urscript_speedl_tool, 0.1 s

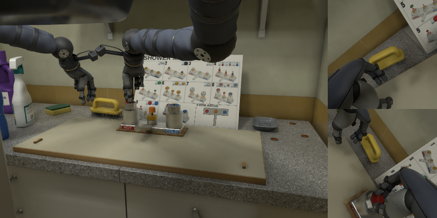R -123 205 925, -1 100 0, -19 0 98, 14, tips 15 30 125, 24 57 125, 6 60 125, -10 43 56, -22 42 51. L -297 224 1000, 0 100 0, -22 0 -98, 34, tips 15 -22 125, 24 -71 125, 6 -72 126, -10 -40 66, -21 -39 59. Camera 335, 0 26 97, 100 1 0

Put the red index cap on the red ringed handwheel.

speedl(in_tool([0.002, 0.001, -0.005, 0.00, 0.00, 0.00]), a=5) # right
rq_move(197) # right
set_thumb([-0.001, -0.017, 0.000]) # right
set_index([-0.001, 0.022, 0.000]) # right
set_middle([0.000, 0.016, 0.000]) # right
set_ring([0.000, 0.000, 0.000]) # right
set_little([0.000, 0.000, 0.000]) # right
speedl(in_tool([0.000, 0.000, 0.000, 0.00, 0.00, 0.00]), a=5) # left
rq_move(164) # left
set_thumb([0.000, 0.000, 0.000]) # left
set_index([0.000, 0.000, 0.000]) # left
set_middle([0.000, 0.000, 0.000]) # left
set_ring([0.000, 0.000, 0.000]) # left
set_little([0.000, 0.000, 0.000]) # left
